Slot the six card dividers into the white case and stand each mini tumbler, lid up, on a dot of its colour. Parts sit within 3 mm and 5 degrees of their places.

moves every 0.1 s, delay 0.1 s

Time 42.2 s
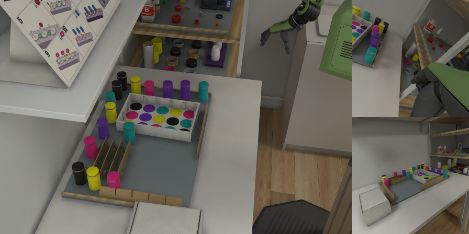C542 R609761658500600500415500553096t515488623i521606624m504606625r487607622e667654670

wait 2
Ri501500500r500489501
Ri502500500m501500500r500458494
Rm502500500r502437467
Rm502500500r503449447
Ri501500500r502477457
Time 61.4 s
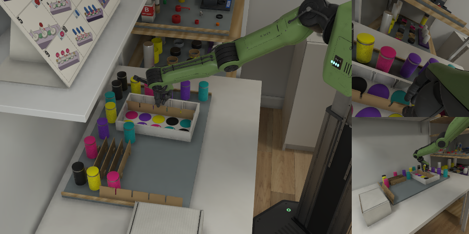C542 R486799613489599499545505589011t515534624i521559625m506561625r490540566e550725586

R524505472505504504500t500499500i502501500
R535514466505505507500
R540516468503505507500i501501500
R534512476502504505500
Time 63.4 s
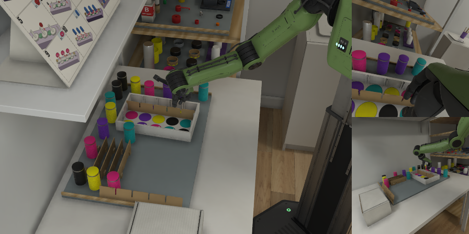C542 R503785597479597509552503585013t515533624i524561625m506561625r490540566e569724591

R501487500e500482498
hold
hold
hold
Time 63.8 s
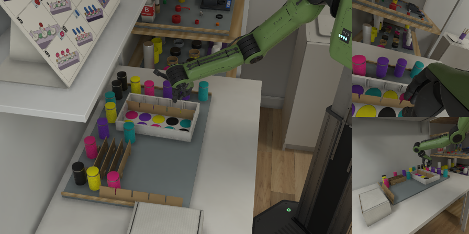C542 R504781597479597509552503585013t515533624i524561625m506561625r490540566e570719591

hold
hold
B502500500
B511500502
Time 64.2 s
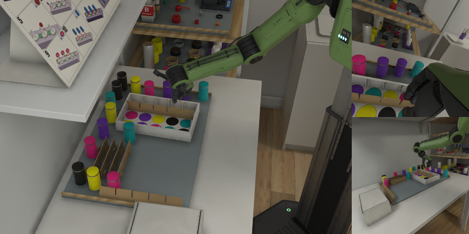C542 R504782597479597509552503585013t515533624i524561625m506561625r490540566e570720591

B526500504
B540500507
B552500509
B558501511
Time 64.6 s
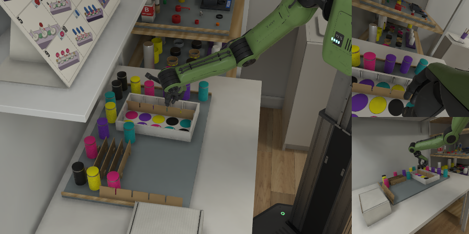C542 R491781587479597508551504586013t515533624i524561625m506561625r490540566e556720581

B561501512
B559501510
B553500507
B542500506
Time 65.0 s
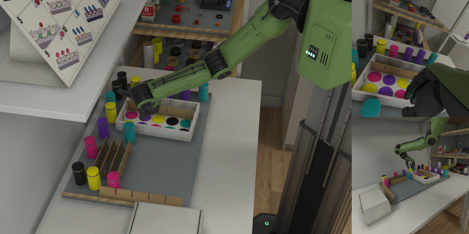C542 R471782569479597508548503588013t515533624i524561625m506561625r490540566e539719567

B529500505
B514500504
B503500508
B498500520
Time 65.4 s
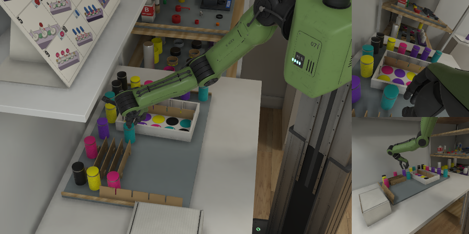C542 R461782560479597508547503588013t515533624i524561625m506561625r490540566e528719558

B499500537
R499500497 B500500552
B501500563
B500500570
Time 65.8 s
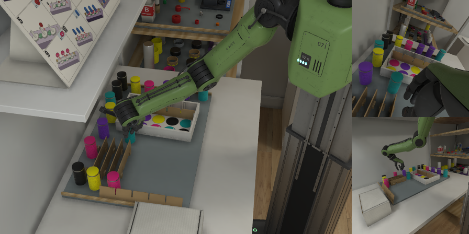C542 R457782539478597504534504594013t515533624i524561625m506561625r490540566e523720545

R501499500500500500500 B500500571
B500500569
B500500562
B500500551
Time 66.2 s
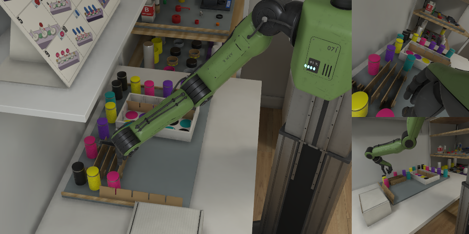C542 R456781507477597500514504599013t515533624i524561625m506561625r490540566e519719527

B500500537
B500500520
R500500502
hold
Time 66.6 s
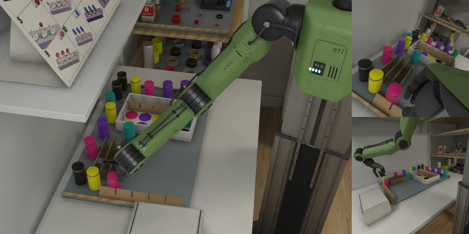C542 R457781495478597498507503600013t515533624i524561625m506561625r490540566e518719520

R500500501500500500500
hold
hold
hold
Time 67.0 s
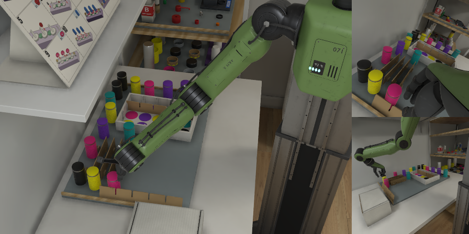C542 R456782496478597498507503600013t515533624i524561625m506561625r490540566e518719520

hold
R512508502502503497500
R523518504503506494500
R531528506504507492500
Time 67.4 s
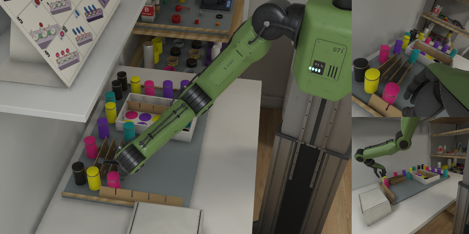C542 R461785497482598502512501599013t515533624i524561625m506561625r490540566e520721519

R531534507504507492500
R524537505502505493500
R513532503500502496500
R505519501499501498500
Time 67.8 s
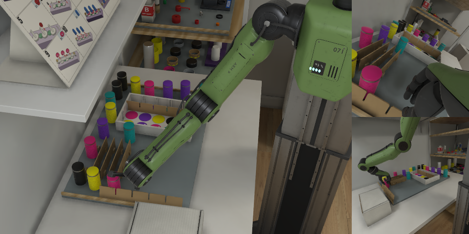C542 R471799500491599506518496598013t515533624i524561625m506561625r490540566e523723513

R501507500
hold
hold
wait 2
R500508500499500500500
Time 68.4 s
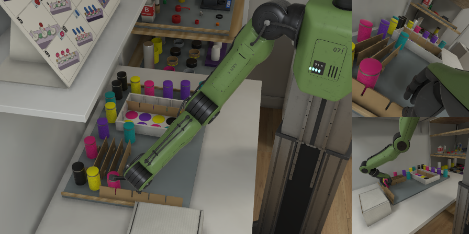C542 R472801500492600505519496598013t515533624i524561625m506561625r490540566e523722512

R500516500498500499500
R500518500498500499500
R499514500498500499500
R500508500
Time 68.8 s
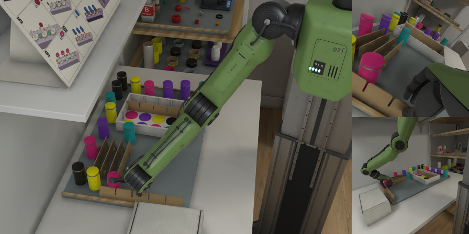C542 R472807500493600503519499598013t515533624i524561625m506561625r490540566e522721508

R500503500
hold
hold
Rt501505500i498497500m499497500
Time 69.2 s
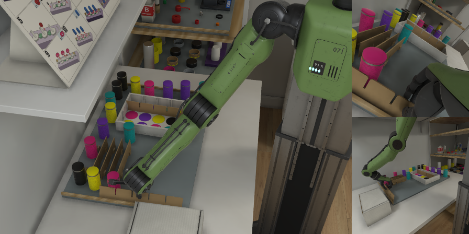C542 R471808500493600502519500598013t515533624i524561625m506561625r490540566e521721507

hold
Rt501506500m499497500
Rt501505500i499497500m499497500
Ri499497500m499497500
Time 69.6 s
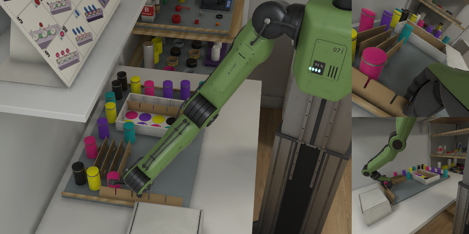C542 R471808500493600502519500598004t516539624i522558625m505557625r490540566e521721507

Rm499497500
Rt500503498i500497499m499496499
Ri500496499m500496499
Rt499503498m500495498
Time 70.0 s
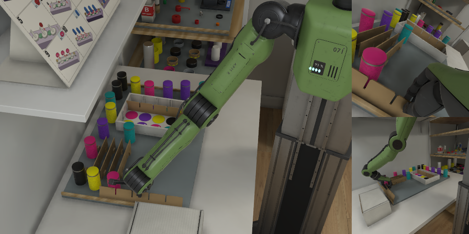C542 R471808500493600502519500598001t516539624i521555625m504555626r490540566e521721507

Rt500506498
Rt500509498i499497499
Rt499507498i499496499m501497498
R500499500
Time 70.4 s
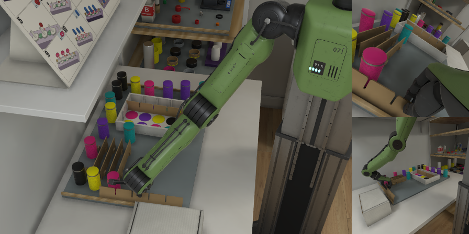C542 R471808500493600502519500598000t515539624i521554625m503554625r490540566e521721507

R500492499501500501500
R500482500502499501500
R498471502503497501500
R494463505503495501500
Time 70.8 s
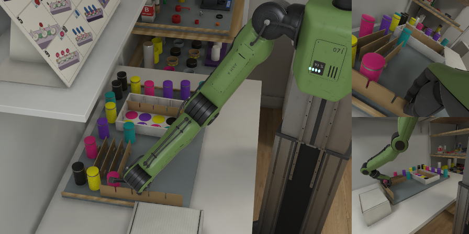C542 R471801500492600504517497599000t515539624i520554625m504553625r490540566e523722512

R489465509502490501500
R485471512501484499500
R484479513501481498500
R484484512501481498500
